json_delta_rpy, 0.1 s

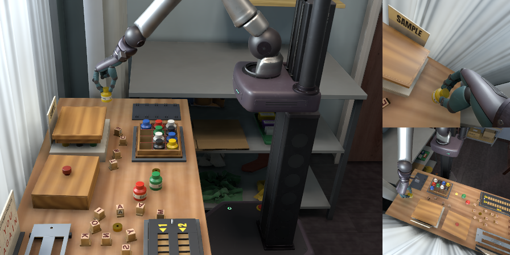R 626 -83 930, -1 0 -100, 99 -17 -1, 17, tips 15 30 124, 24 62 126, 6 63 125, -10 42 56, -22 42 51. Base. Camera 465 1538 1693, -9 -86 -50, -100 8 5

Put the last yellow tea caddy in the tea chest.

{"arm": {"position": {"x": -12.1, "y": 13.2, "z": 0.4}, "rotation": {"roll": 0.0, "pitch": 0.0, "yaw": -1.6}, "grip": 0.03}}
